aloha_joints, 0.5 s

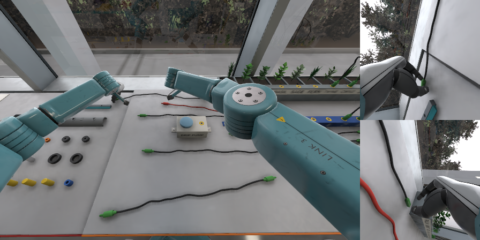R joints 96 -14 -106 28 41 -85 47, 701 -125 40, -6 -70 -71, 98 -16 7, 11, tips 15 29 124, 15 67 126, 6 44 74. L joints 78 35 -68 71 25 -65 24, 716 336 -2, 10 50 -86, -99 14 -3, 11, tips 15 -29 124, 15 -65 125, 6 -43 74. Torso joints 192. Base. Head 0 50. Camera 196 0 440, 64 0 -77, 0 -100 0
[1.359, 0.612, -1.190, 1.243, 0.429, -1.143, 0.423, 0.11, 0.015, -0.029, 0.124, 0.015, -0.065, 0.125, 0.006, -0.043, 0.074, 1.671, -0.240, -1.859, 0.490, 0.708, -1.481, 0.829, 0.11, 0.015, 0.029, 0.124, 0.015, 0.067, 0.126, 0.006, 0.044, 0.074, 0.192, 0.000, 0.000, 0.000, 0.000, 0.871]

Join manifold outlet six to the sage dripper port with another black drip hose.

[1.362, 0.613, -1.189, 1.247, 0.429, -1.147, 0.422, 0.11, 0.016, -0.028, 0.124, 0.015, -0.065, 0.125, 0.006, -0.044, 0.073, 1.572, -0.364, -1.817, 0.211, 0.622, -1.365, 0.771, 0.12, 0.015, 0.029, 0.124, 0.015, 0.067, 0.126, 0.006, 0.044, 0.074, 0.191, 0.000, 0.000, 0.000, 0.000, 0.871]
